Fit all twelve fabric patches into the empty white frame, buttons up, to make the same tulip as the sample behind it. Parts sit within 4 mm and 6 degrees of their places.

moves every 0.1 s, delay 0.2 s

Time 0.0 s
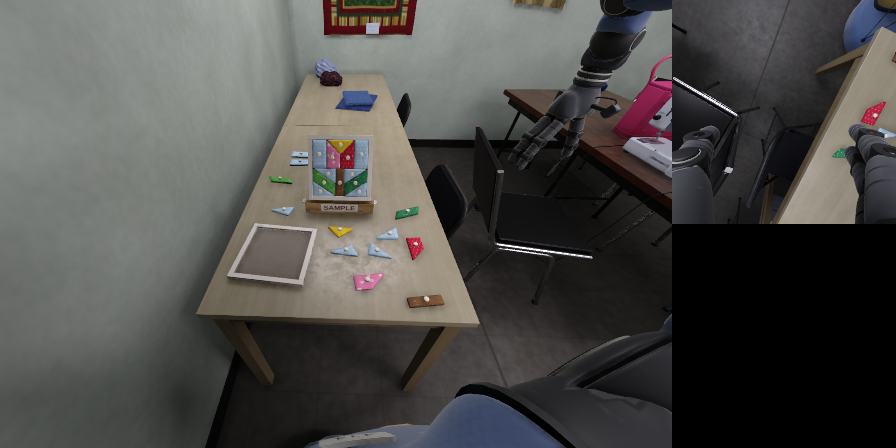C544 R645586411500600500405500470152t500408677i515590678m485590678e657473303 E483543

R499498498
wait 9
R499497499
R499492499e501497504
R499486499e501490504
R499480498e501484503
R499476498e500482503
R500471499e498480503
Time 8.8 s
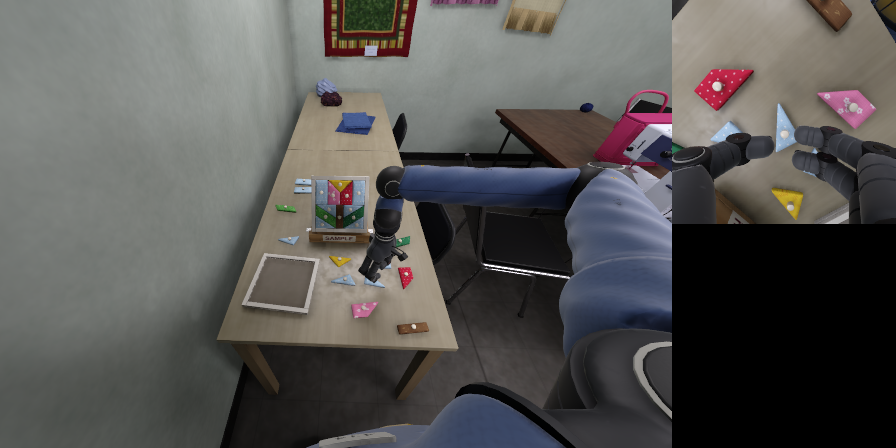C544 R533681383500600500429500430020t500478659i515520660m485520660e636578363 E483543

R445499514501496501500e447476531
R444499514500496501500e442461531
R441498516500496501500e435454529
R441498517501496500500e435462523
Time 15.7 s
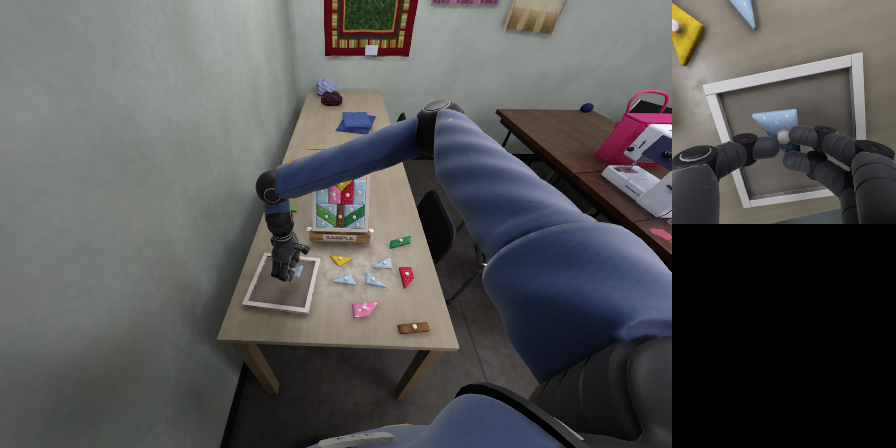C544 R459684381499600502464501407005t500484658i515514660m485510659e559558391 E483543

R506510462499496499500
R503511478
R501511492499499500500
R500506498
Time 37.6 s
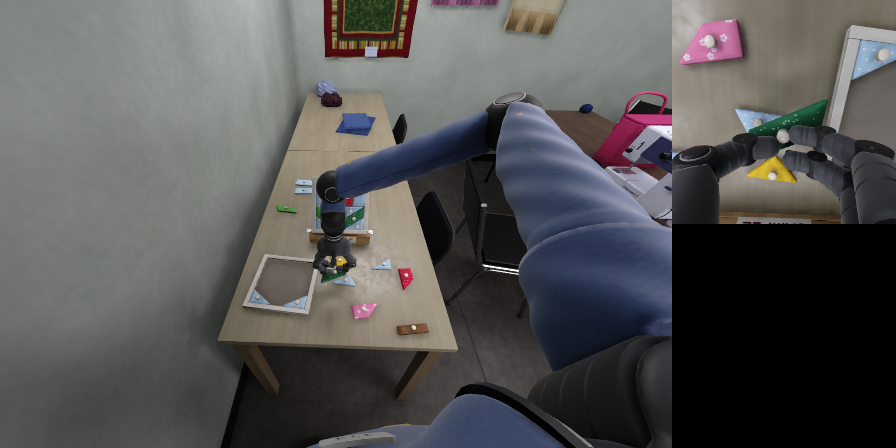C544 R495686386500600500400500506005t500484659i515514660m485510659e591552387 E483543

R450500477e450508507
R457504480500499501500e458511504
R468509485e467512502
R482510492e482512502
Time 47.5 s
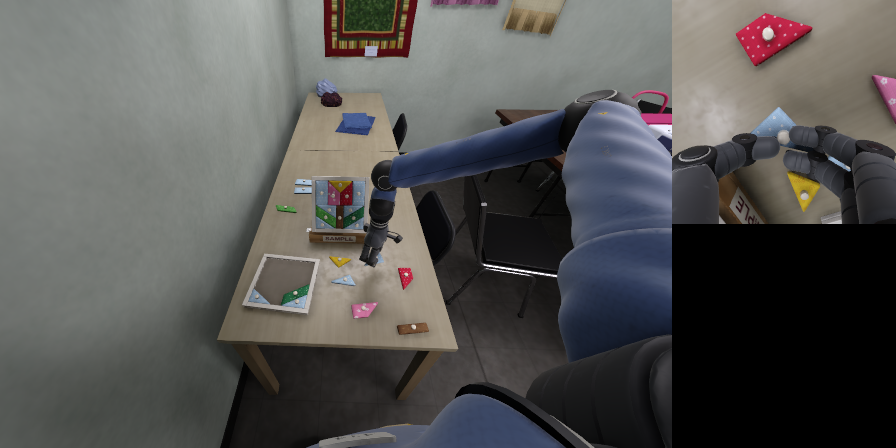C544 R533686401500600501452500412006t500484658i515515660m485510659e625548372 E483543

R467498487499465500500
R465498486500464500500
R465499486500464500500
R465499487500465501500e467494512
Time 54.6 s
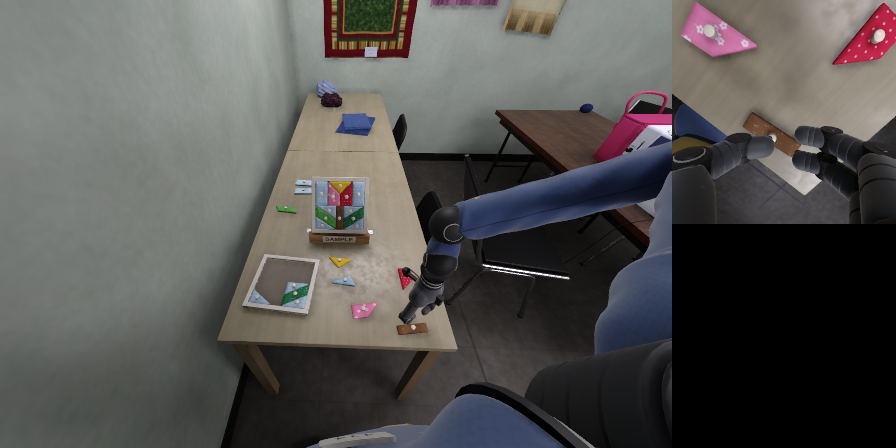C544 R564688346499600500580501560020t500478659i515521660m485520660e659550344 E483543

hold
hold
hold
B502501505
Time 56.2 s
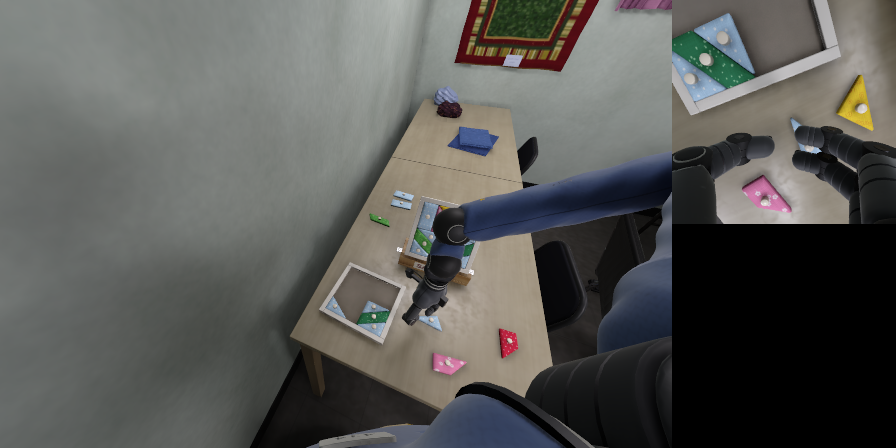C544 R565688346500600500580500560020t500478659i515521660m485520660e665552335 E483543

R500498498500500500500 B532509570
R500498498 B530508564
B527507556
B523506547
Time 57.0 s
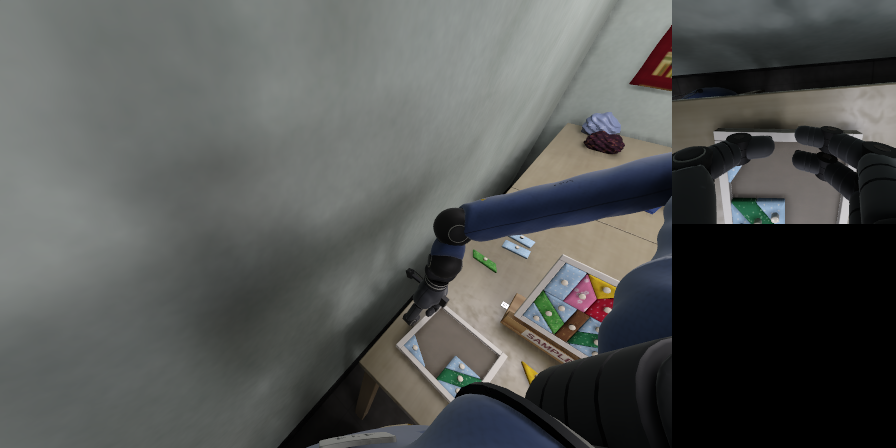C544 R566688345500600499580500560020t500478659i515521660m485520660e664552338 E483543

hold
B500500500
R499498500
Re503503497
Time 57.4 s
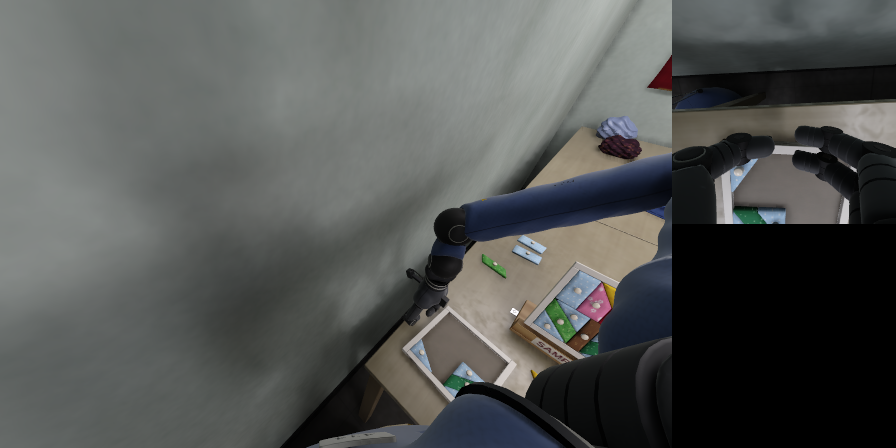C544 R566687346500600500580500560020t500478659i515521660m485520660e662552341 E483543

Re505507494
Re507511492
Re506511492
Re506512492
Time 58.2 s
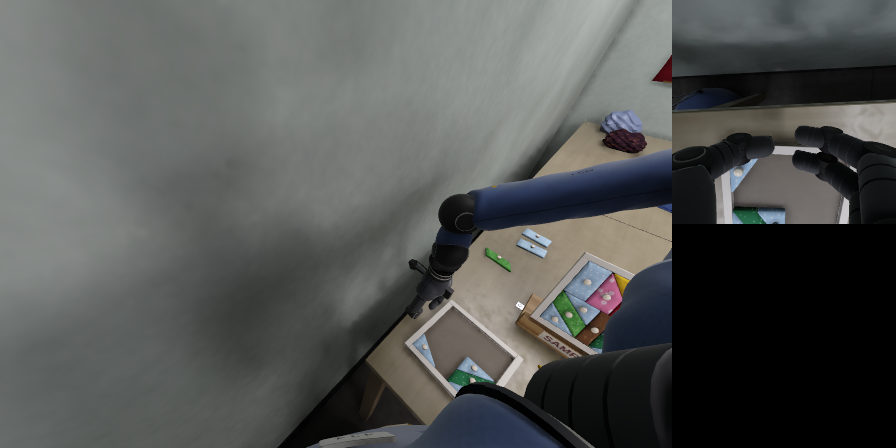C544 R566677346500600500580500560020t500478659i515521660m485520660e664547338 E483543

Re504506495
hold
hold
hold
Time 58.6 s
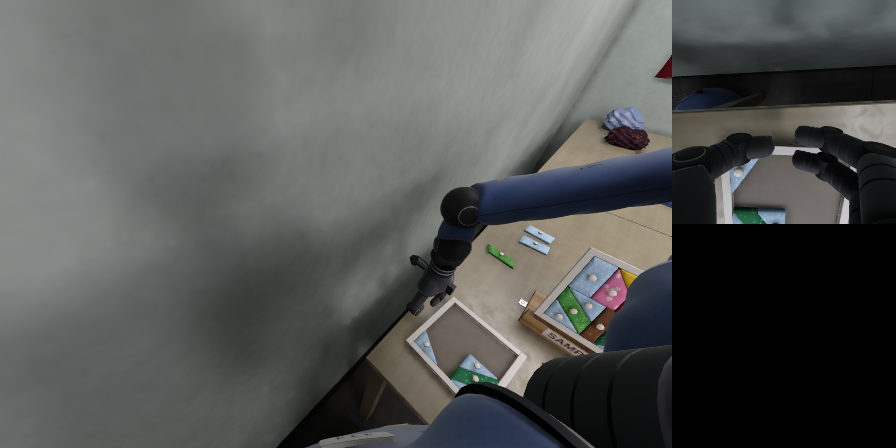C544 R566673346500600500580500560020t500478659i515521660m485520660e665547337 E483543

hold
E496502
E480512
E459525
E448532
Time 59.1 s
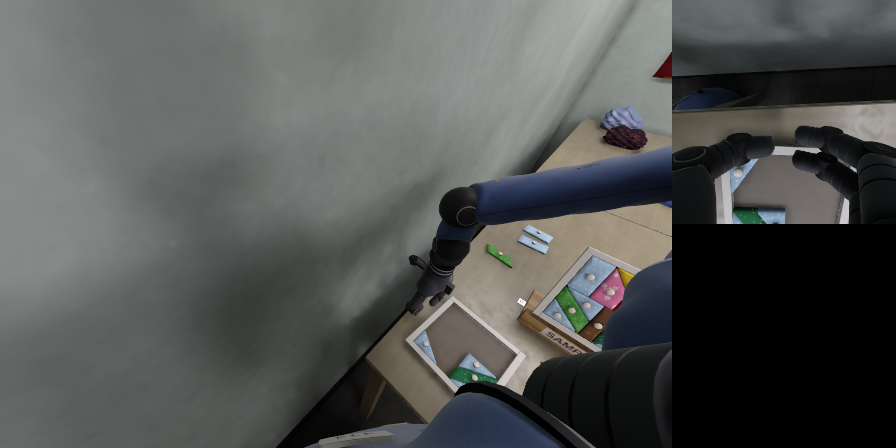C544 R565673347500600500580500561020t500478659i515521660m485520660e664547339 E482544

E457526
hold
hold
hold
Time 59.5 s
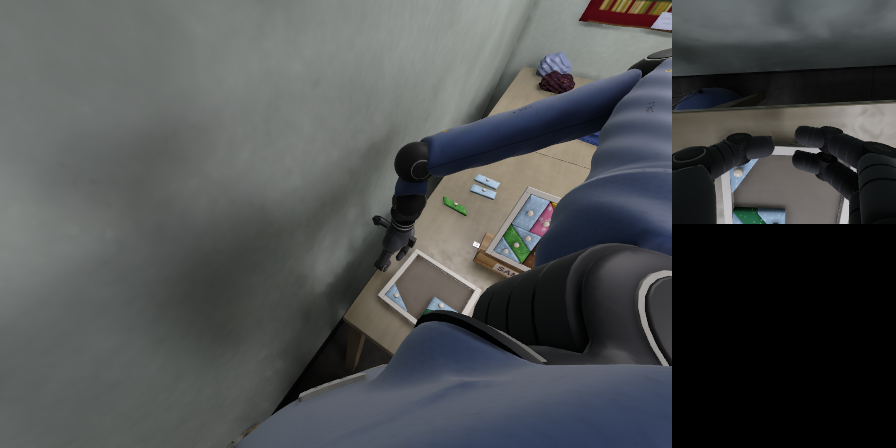C551 R541671358500600500567500575020t500478659i515521660m485520660e640545369 E471550

hold
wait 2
R503498502
R508498507500501500500
R516498514500504500500
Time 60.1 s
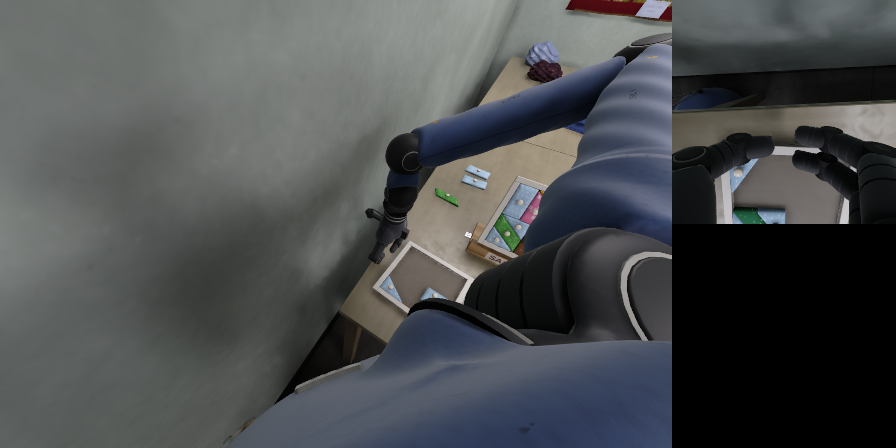C551 R539671359500600500565500576020t500478659i515521660m485520660e637544373 E470551

R525498522501507500500
R533499531501513499500
R538499536500519499500
R541499540500521500500
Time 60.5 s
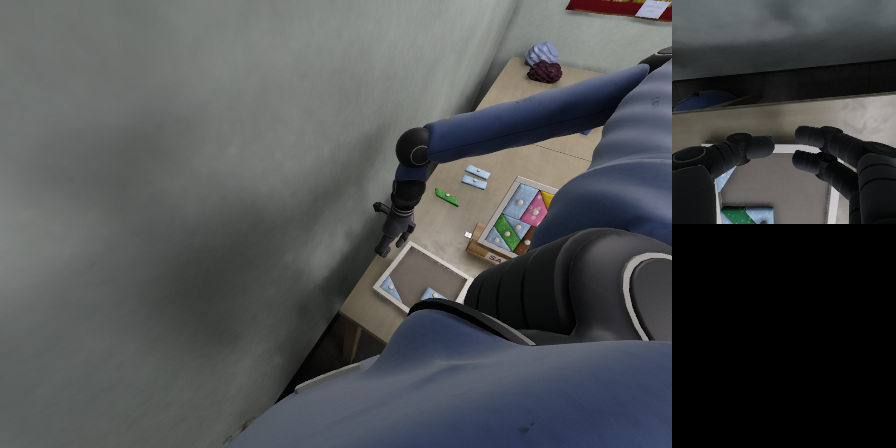C551 R546670366500600500569500572020t500478659i515521660m485520660e647547364 E470551

R542499540501522500500
R542498540501522499500
R542498540501521499500
R541499540501521499500
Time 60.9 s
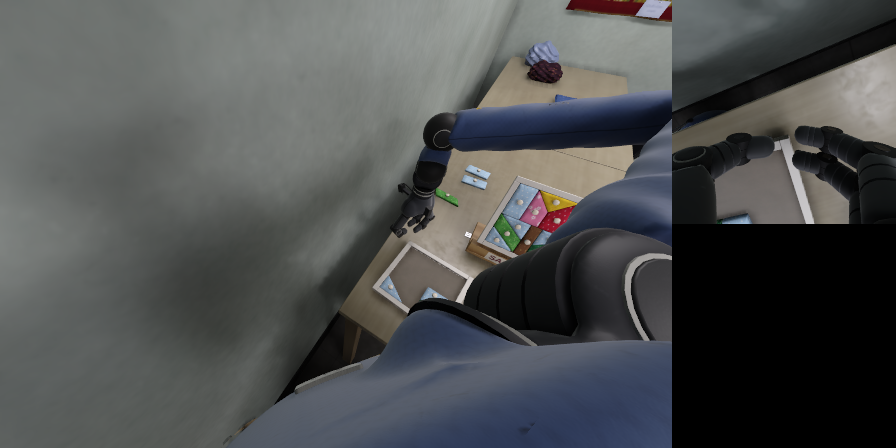C551 R564671384499600499588501547020t500478659i515521660m485520660e660551349 E470551

R542499541501522499500
R542498541501522499500e505505491
R542498540501521499500e502504495
R542498540501521499500e500502500
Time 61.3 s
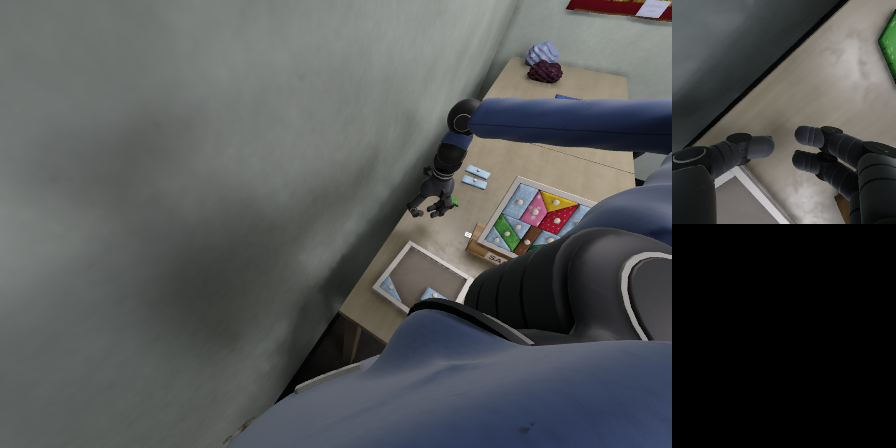C551 R583671403499600499599501516020t500478659i515521660m485520660e665554341 E470551

R542498541501522498500e497498504
R541498541501522498500
R541498541501521499500
R542498541501521499500
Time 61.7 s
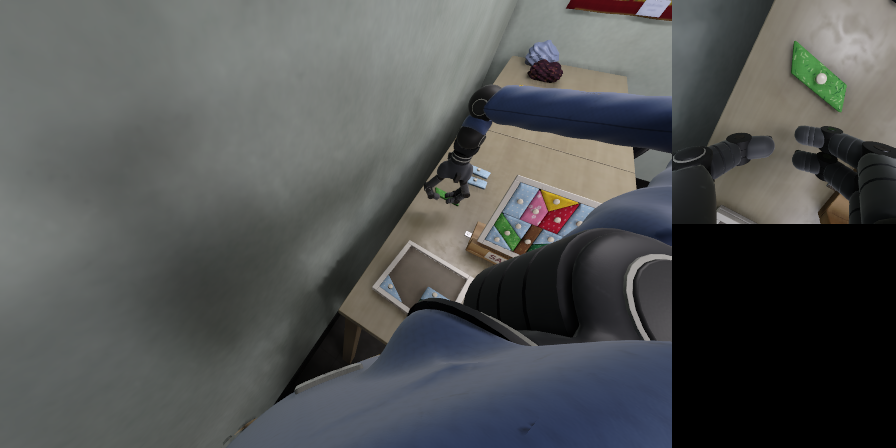C551 R602670421499600499598501482020t500478659i515521660m485520660e666554340 E470551

R542498540501521498500
R541498540501521498500e485492521
R541498541501522499500
R541497542502522499500
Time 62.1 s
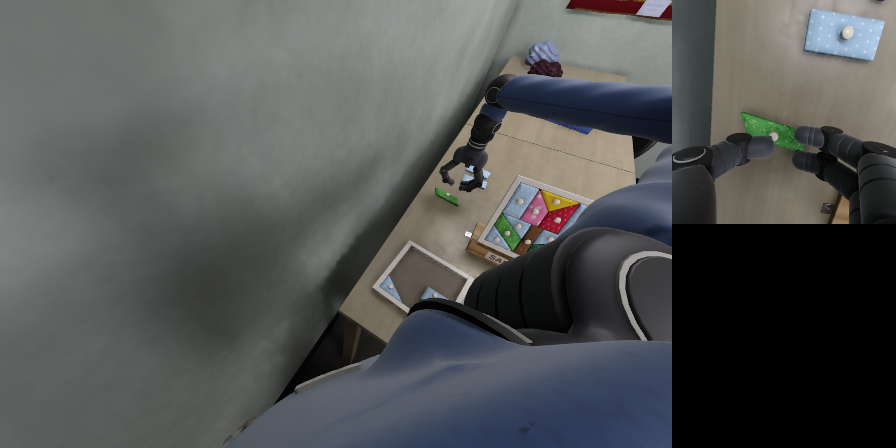C551 R621670440499600498587500451020t500478659i515521660m485520660e662552345 E470551

R541498541501521498500e474491532
R541497541501521498500e466489538
R539495541501521498500
R534497534501518498500
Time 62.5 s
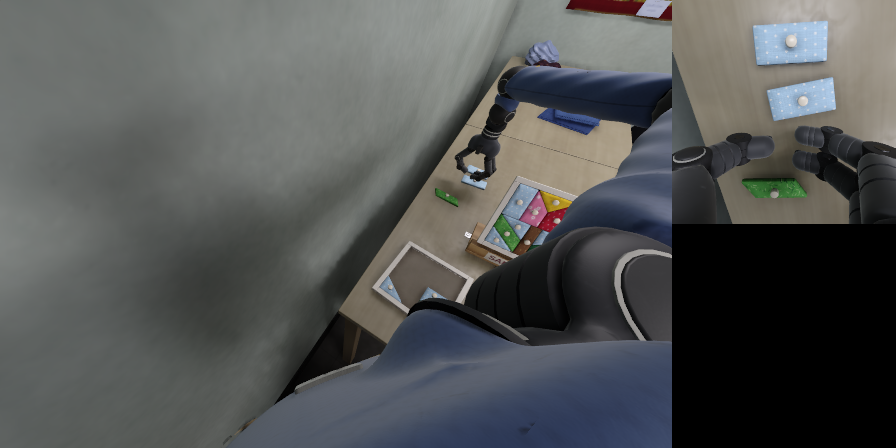C551 R640671458498600498566500425020t500478659i515521660m485520660e654550356 E470551

R527498527502514498500
R518498518502510498500
R509499510501506498500
R502499504
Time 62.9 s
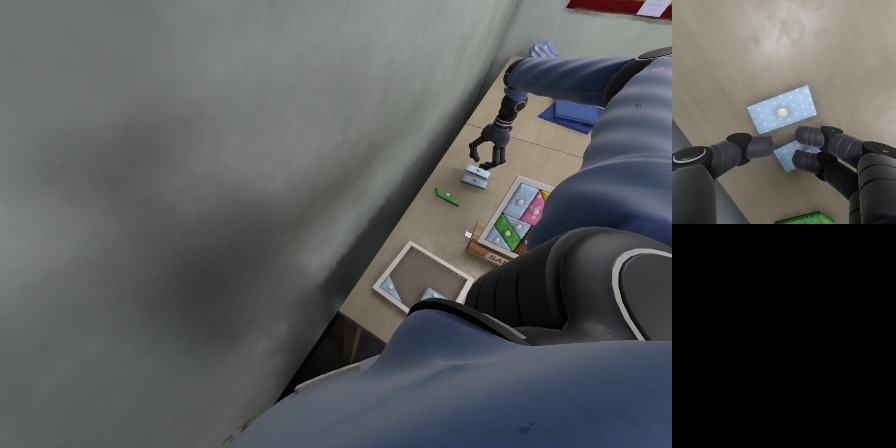C552 R656670473499600499543500410020t500478659i515521660m485520660e640548369 E470551

hold
hold
hold
R499497498500502500500
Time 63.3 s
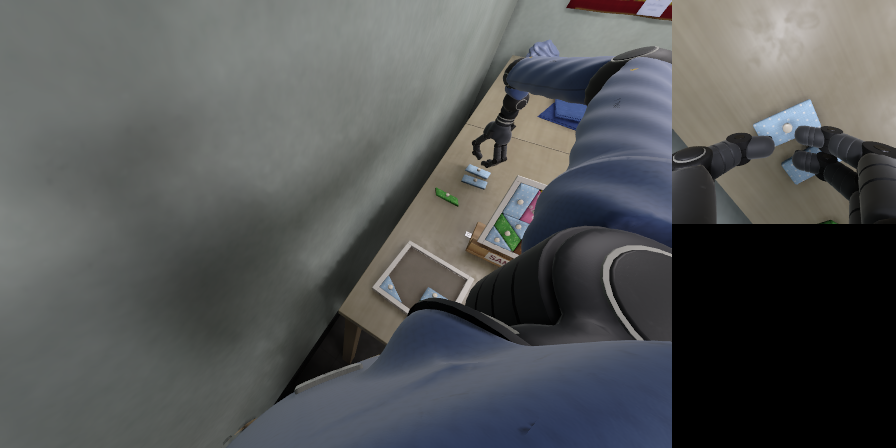C552 R658671476500600499538499408020t500478659i515521660m485520660e636549373 E470551

R499497497500505500500
R498497496500509500500
R498497496500513500500
R498497496500514500500
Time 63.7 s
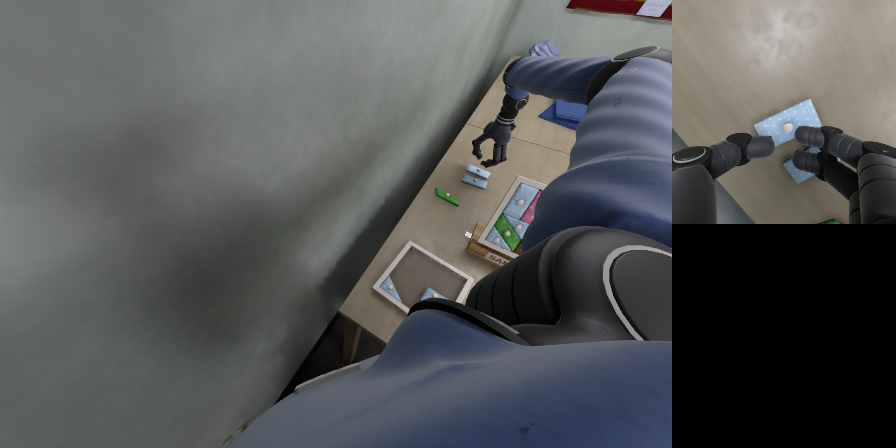C552 R658671476500600499535500406020t500478659i515521660m485520660e636549373 E470551

R498498495500513500500
R498498496500510500500
R498498497500506500500
hold
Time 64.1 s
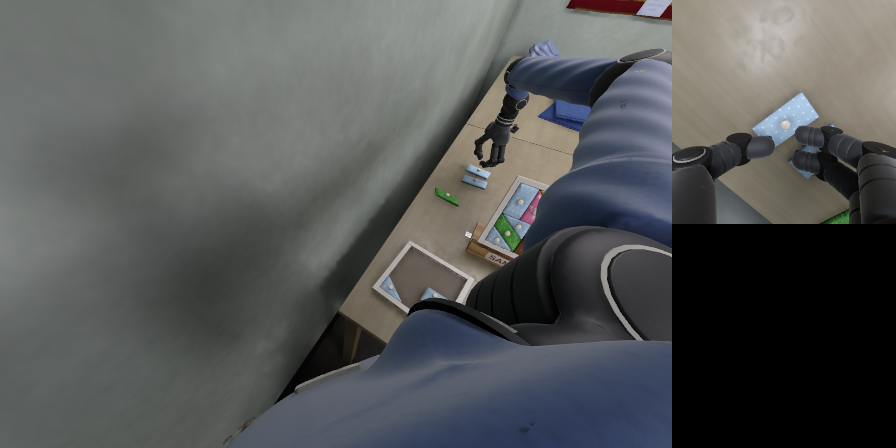C552 R658670475500600499515499401020t500478659i515521660m485520660e638550371 E470551

hold
hold
R500503498
R500508498
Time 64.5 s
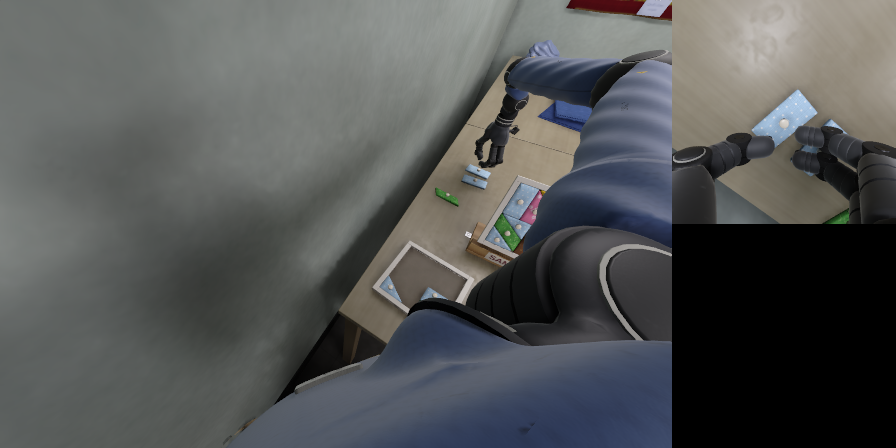C552 R657670475500600499510499400020t500478659i515521660m485520660e638550371 E470551

R499513498
R499516498
R499516498501501500500
R500514498
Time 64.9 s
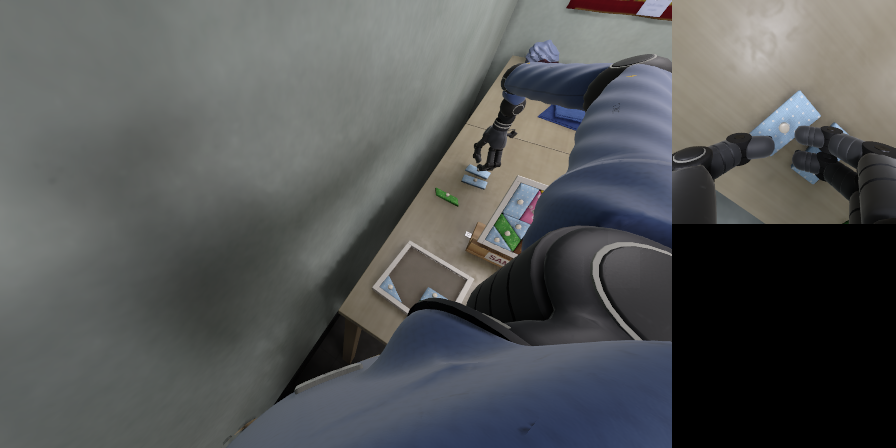C552 R657676475500600499510499401020t500478659i515521660m485520660e637552372 E470551

R500510497
R499506498
R499502497
hold
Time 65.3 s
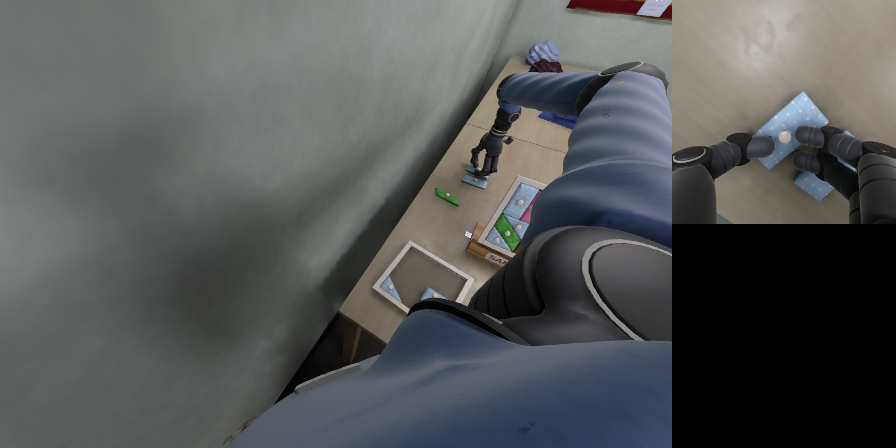C552 R657682475500600500509500400020t500478659i515521660m485520660e635555373 E470551

hold
Rt500504500i500496500m500496500
Rt500505500i500495500m500495500
Rm500495500
Rt500503500i500495500m500495500
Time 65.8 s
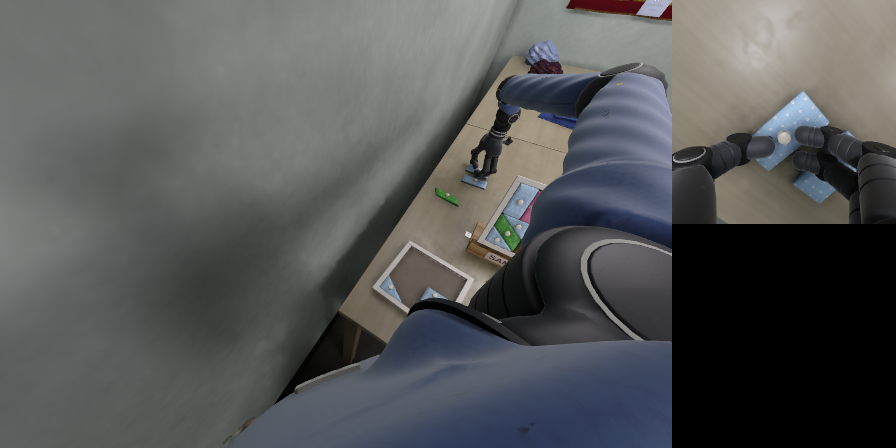C552 R657683475500600500509500400019t500479659i515520660m485520660e636556373 E470551

R500498498t500503500i500495500m500495500
Rt500503500i500495500m500495500
Rt500498500i500501500m500495500
Rt500498500m500495500
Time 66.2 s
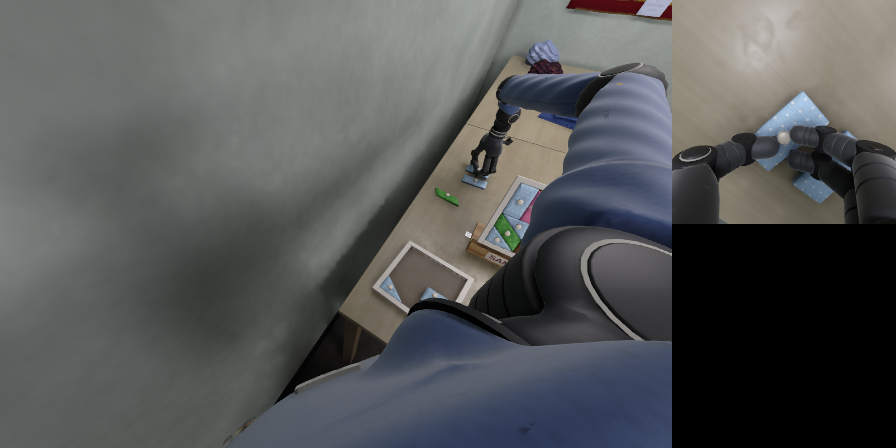C552 R657683475500600500509500400008t500484659i515515660m485514660e636556373 E470551

Rt500501499i500498499m500500499
Rt500503499m500501499
hold
hold
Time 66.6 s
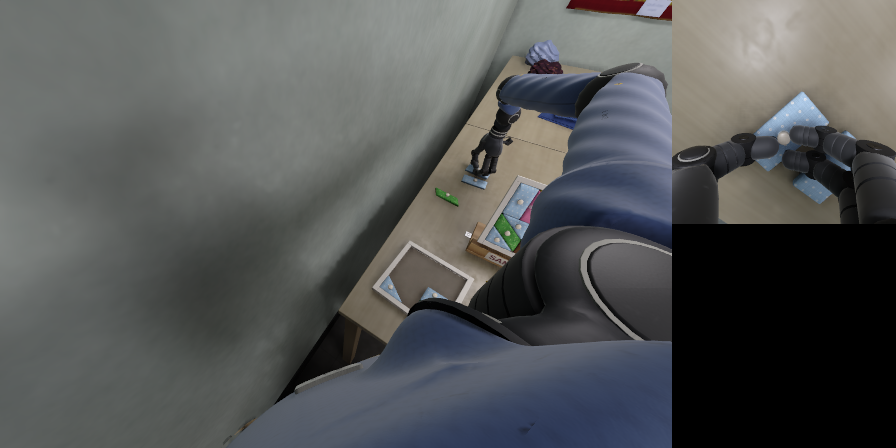C552 R657683475500600500509500400006t500484658i515514660m485510659e636556373 E470551

R499493498
R499486497
R496476493500499500500i500497499
R490469487500498500500
R480474475500494500500
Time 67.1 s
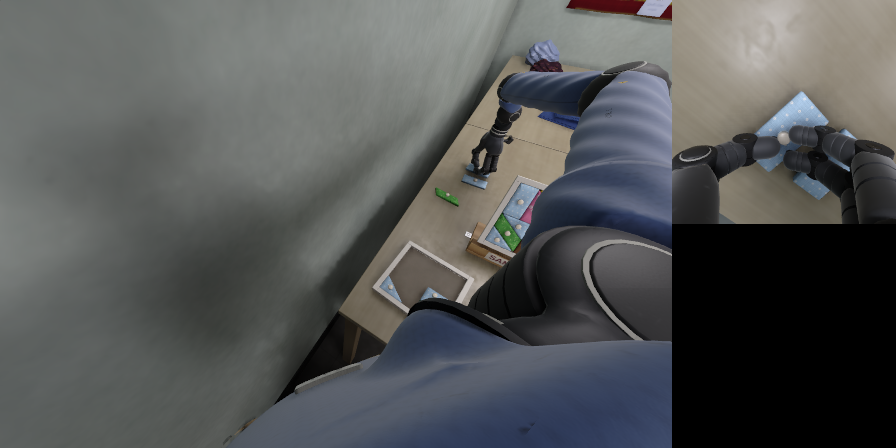C552 R657681475500600500509500400006t500484658i515514660m485510659e637555372 E470551

R471483464499489500500
R466492457499485500500
R462497455499483501500
R461499453499482501500
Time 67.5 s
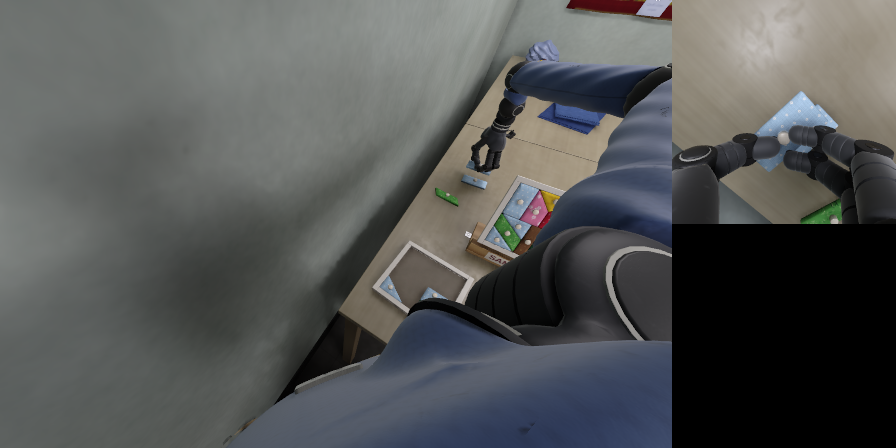C552 R649670466501600500519500402006t500484658i515514660m485510659e650550360 E470551

R460499453499481501500
R460499452498481501500
R460498452498481501500
R461499452499481501500
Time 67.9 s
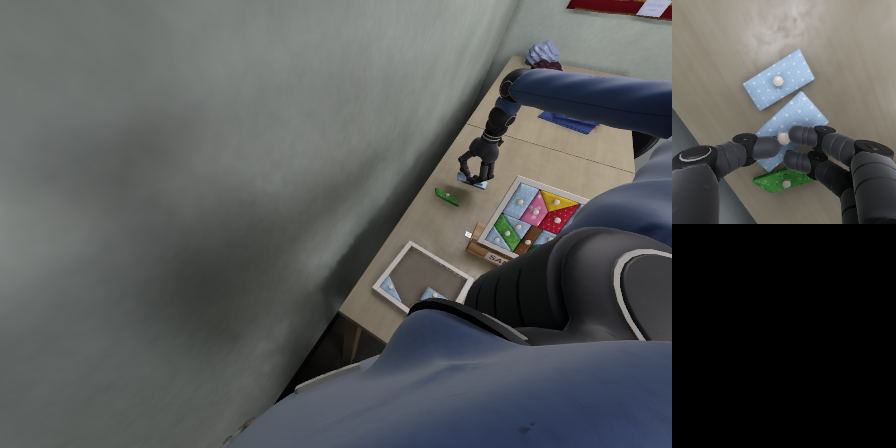C551 R633670446501600501545500411006t500484658i515514660m485510659e662552345 E470551

R461499452499481501500e510507482
R461499452498481501500e507508484
R460499452498481502500
R460498453499482501500
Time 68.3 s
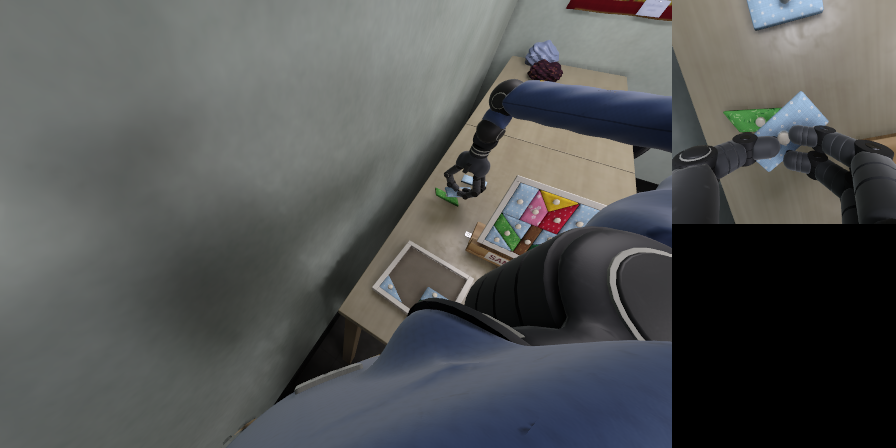C551 R616669425501600501569500427006t500484658i515514660m485510659e669554335 E470551

R461499452499482501500
R461499452498481501500
R461499452498481501500e499502500
R461499452499481501500e498503502
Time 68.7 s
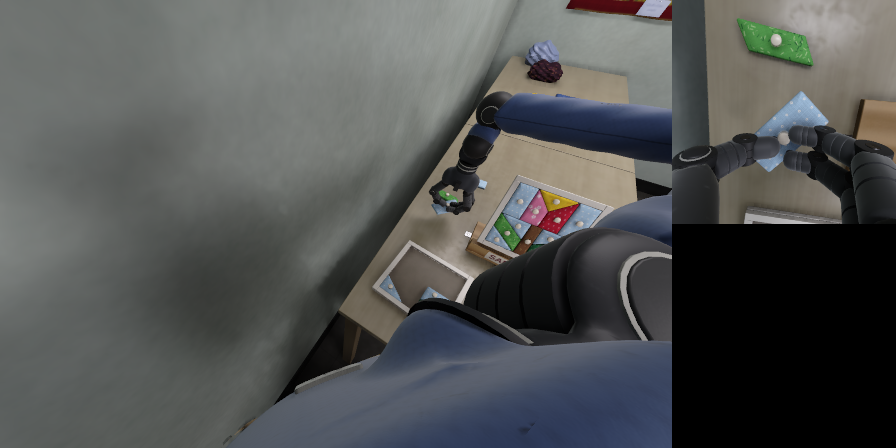C551 R599669405501600501586500450006t500484658i515514660m485510659e671556330 E470551

R461499453499482501500e496501506
R462499453498482500500
R462498454499482501500
R466499459499484501500
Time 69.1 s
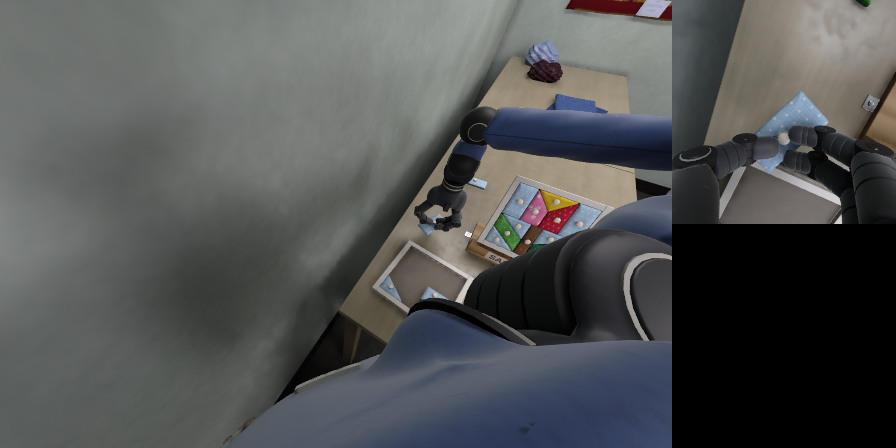C551 R582669384501600501597499476006t500484658i515514660m485510659e671557331 E470551

R473499467498487501500
R480499476498490501500
R487499485499494500500
R494499491
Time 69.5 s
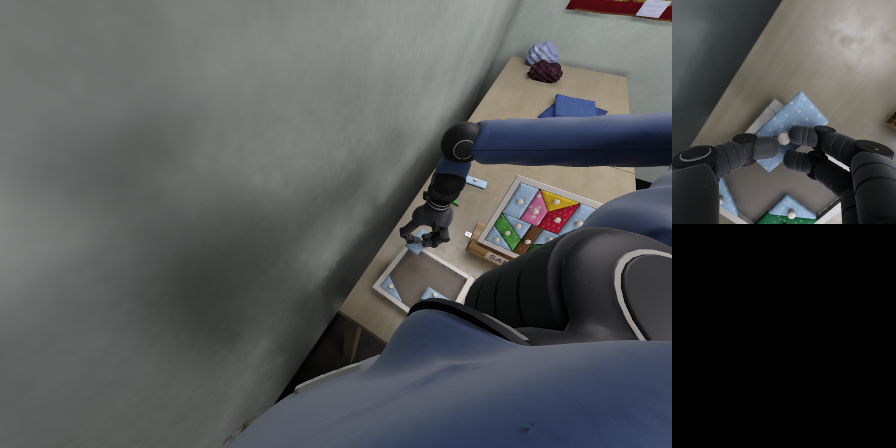C551 R567668367501600501600499500006t500484658i515514660m485510659e666554339 E470551

hold
hold
R499498499500500501500
hold
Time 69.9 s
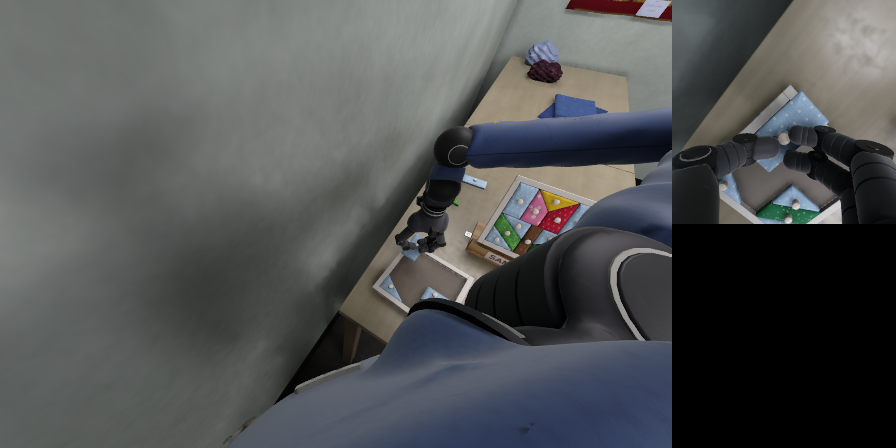C551 R564669363501600500600499506006t500484658i515514660m485510659e664554342 E470551

hold
R500497499
R500492499e502494497
R499486499e501487498
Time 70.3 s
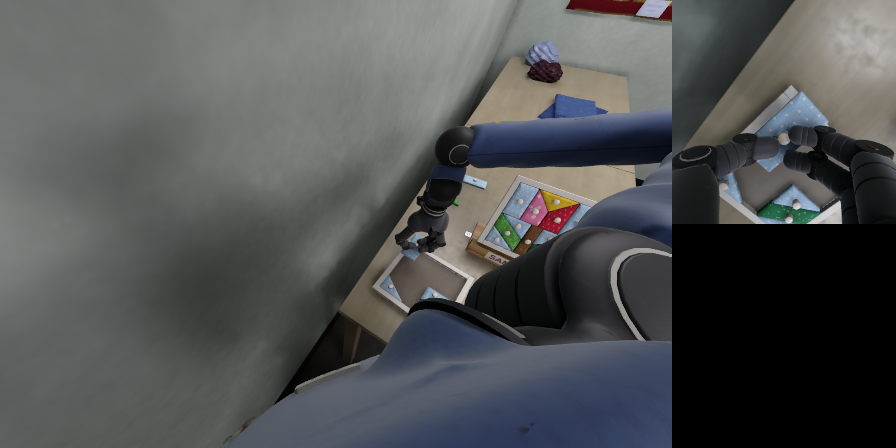C551 R564668363500600500600500506006t500484658i515514660m485510659e665554342 E470551

R499481498e501482498
R500477498e502481496
R500473499e503481495
R500476499e503482496
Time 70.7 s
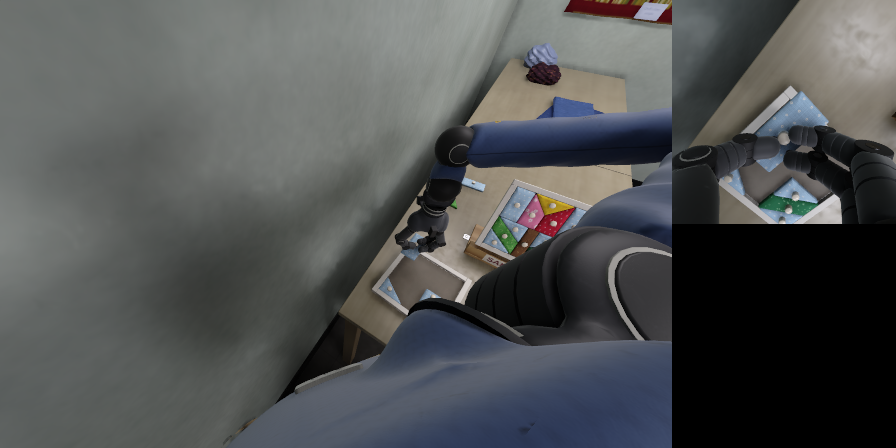C551 R564668363500600500600500506006t500484658i515514660m485510659e665554342 E470551

R500480498e502483497
R499481499e502483497
R499481499e502483497
R500481499e502483497
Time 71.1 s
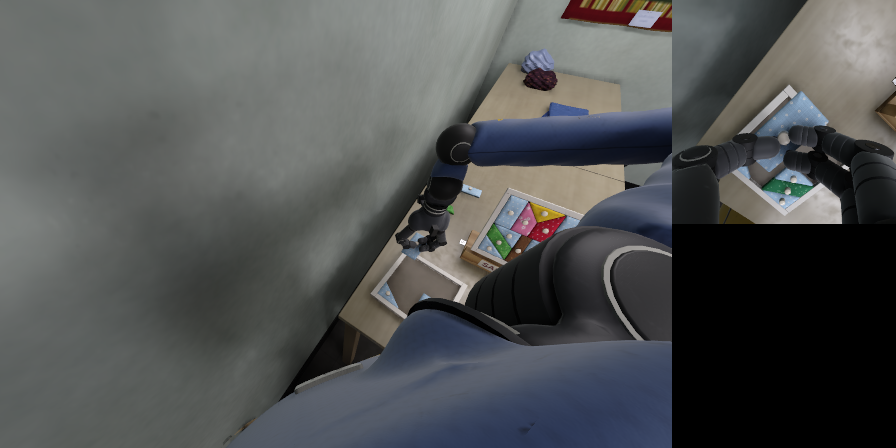C551 R564667363500600500600500506006t500484658i515514660m485510659e665554341 E470551

R500481499e502483497
R499481499e502483497
R499481498e502483497
R500482498e502483497
